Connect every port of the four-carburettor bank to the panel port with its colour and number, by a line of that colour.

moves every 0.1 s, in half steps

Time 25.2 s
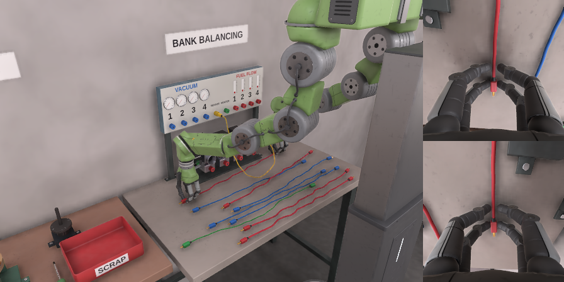C526 R577702629500600500433500574008t519490646i518513646m482514647r482487647e612611565 L467702530500600501566500425008t518513646i518489647m482488648r482514647e525613485

Rt500504500i500496500m500500499r500500499 Lt500496500i500505500r500500499
Rt500505500i500496500m500500499r500500499 Lt500496500i500505500
Rt500505500i500496500 L502498499t500496500i500505500
Rt500506500i500495500 Lt500495500i500506500
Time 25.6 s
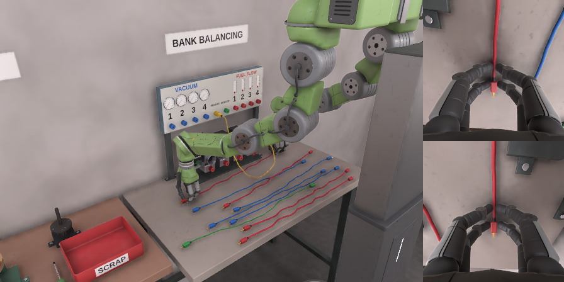C526 R577702629500600500433500574003t519493648i518512647m482515647r482486647e612611565 L467702530500600501566500425003t518510647i518491648m482487647r482515647e525613485

Rt500507499i500494499 Lt500494500i500507499
Rt500507499i500493499 Lt500493499i500508499
Rt500505498i500494498m500498500r500502500 Lt500490496i500514494m500510497r500490497
Rt500516491i500478489m500482492r500518492 Lt500480489i500529483m500526488r500474488
